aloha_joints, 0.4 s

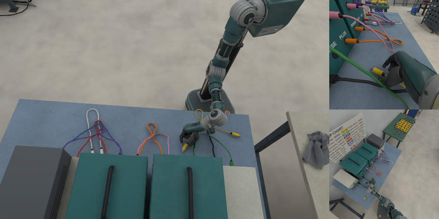R joints 11 13 23 85 -37 -81 115, 467 -538 28, 44 -33 -84, -61 -80 0, 18, tips 15 24 124, 15 70 125, 6 44 74, -10 40 66, -21 39 60. Torso joints 785. Base. Camera 788 -855 1108, -44 22 -87, 31 95 8
[0.200, 0.230, 0.397, 1.479, -0.638, -1.409, 2.000, 0.19, 0.015, 0.024, 0.124, 0.015, 0.070, 0.125, 0.006, 0.044, 0.074, -0.010, 0.040, 0.066, -0.021, 0.039, 0.060, 0.785, 0.000, 0.000, 0.000]

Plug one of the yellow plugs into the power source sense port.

[0.200, 0.236, 0.390, 1.425, -0.644, -1.345, 2.049, 0.19, 0.015, 0.023, 0.124, 0.015, 0.070, 0.125, 0.006, 0.044, 0.075, -0.010, 0.040, 0.067, -0.021, 0.039, 0.060, 0.784, 0.000, 0.000, 0.001]
